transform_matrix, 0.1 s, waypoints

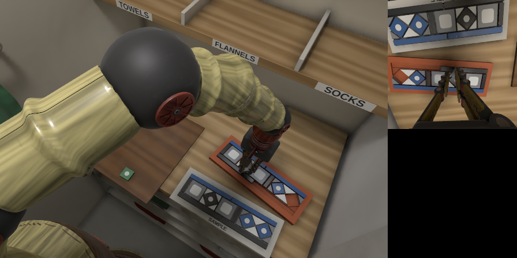R 623 -268 64, 0 2 -100, 8 100 2, 15. Base. Camera 193 -290 845, 49 27 -83, 52 -85 3
matrix: -0.997 0.081 0.000 0.623 0.081 0.997 0.015 -0.268 0.001 0.015 -1.000 0.064; gripper: 0.015
base: 0.000 0.000 0.000

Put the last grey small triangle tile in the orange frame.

matrix: -0.865 0.503 0.003 0.609 0.503 0.865 0.008 -0.360 0.001 0.008 -1.000 0.063; gripper: 0.012
